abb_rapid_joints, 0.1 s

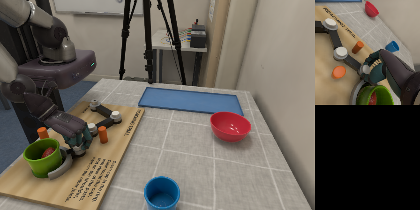R joints 110 52 38 129 46 11 -137, 247 -250 60, -1 0 -100, 99 13 -1, 26, tips 15 23 124, 24 63 125, 6 65 126, -9 41 57, -21 41 52. Torso joints 674. Base. Camera 578 -665 498, -14 84 -52, 98 17 1
MoveAbsJ [109.7,51.6,37.9,128.6,46.2,10.7,-136.8], vmax, fine, tool0;
g_MoveTo 25.6;
Set_thumb [15.5,23.3,124.4];
Set_index [24.1,62.7,125.4];
Set_middle [6.3,65.2,125.6];
Set_ring [-9.4,41.0,57.1];
Set_little [-21.3,40.6,52.1];
Set_torso [674.3];
Set_base [0.0,0.0,0.0];

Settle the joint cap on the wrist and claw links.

MoveAbsJ [109.6,51.6,37.7,128.6,46.1,10.9,-136.8], vmax, fine, tool0;
g_MoveTo 11.1;
Set_thumb [15.5,32.6,122.6];
Set_index [23.2,58.5,124.1];
Set_middle [6.3,59.2,123.6];
Set_ring [-10.4,42.0,56.3];
Set_little [-21.3,41.5,51.2];
